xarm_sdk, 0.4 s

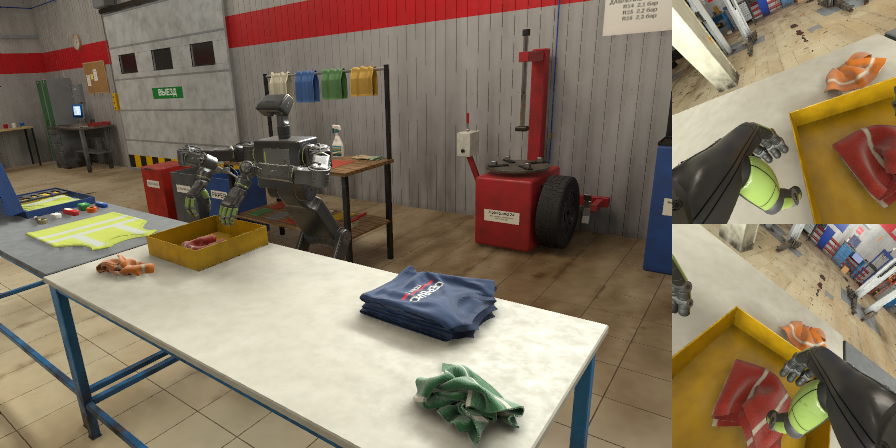R 513 -110 184, -9 6 -99, 98 -15 -10, 50, tips 15 14 124, 21 80 125, 4 80 125, -13 80 121, -27 82 109. L 539 80 177, -9 -24 -97, -99 -6 11, 50, tips 15 -14 124, 21 -79 125, 4 -80 125, -13 -79 122, -28 -81 109. Base. Camera 1962 1552 729, -80 -53 -29, -53 84 -6
right.set_servo_cartesian([513.4, -109.9, 184.2, -174.1, -2.7, 80.8])
right.set_gripper_position(445)
right.move_thumb(15.0, 14.4, 124.1)
right.move_index(21.0, 79.7, 125.1)
right.move_middle(4.3, 79.6, 125.0)
right.move_ring(-12.6, 80.2, 121.5)
right.move_little(-27.4, 81.9, 109.3)
left.set_servo_cartesian([539.3, 80.2, 176.9, 173.6, -13.7, -84.7])
left.set_gripper_position(443)
left.move_thumb(14.9, -14.4, 124.2)
left.move_index(21.0, -79.5, 125.1)
left.move_middle(4.0, -79.6, 124.9)
left.move_ring(-12.7, -79.3, 121.8)
left.move_little(-27.5, -81.5, 109.0)
base.move(0.0, 0.0, 0.0)

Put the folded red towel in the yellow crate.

right.set_servo_cartesian([511.0, -109.5, 185.8, -174.2, -2.9, 80.9])
right.move_thumb(15.0, 14.5, 123.8)
right.move_index(20.9, 79.7, 125.1)
right.move_middle(4.3, 79.7, 125.0)
right.move_ring(-12.6, 80.4, 121.4)
left.set_servo_cartesian([537.1, 80.6, 178.2, 173.7, -13.6, -84.7])
left.set_gripper_position(446)
left.move_thumb(15.0, -14.2, 124.2)
left.move_index(21.0, -79.6, 125.1)
left.move_middle(4.1, -79.6, 124.9)
left.move_ring(-12.7, -79.5, 121.9)
left.move_little(-27.5, -81.7, 109.0)
base.move(16.5, -44.5, -8.0)
